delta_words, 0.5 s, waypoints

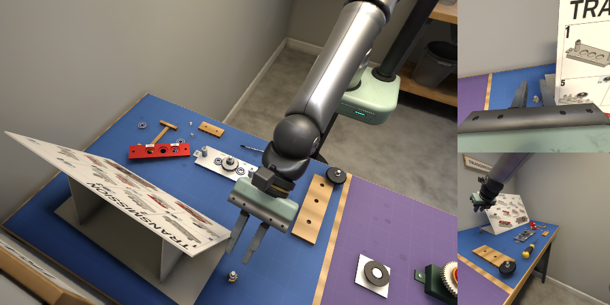R 41 472 147, -40 63 -66, -85 0 52, 23. Camera 1496, 4 79 61, 100 -5 0

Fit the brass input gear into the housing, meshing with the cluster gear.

R left 3 down 108 near 9 cw 1 open 1
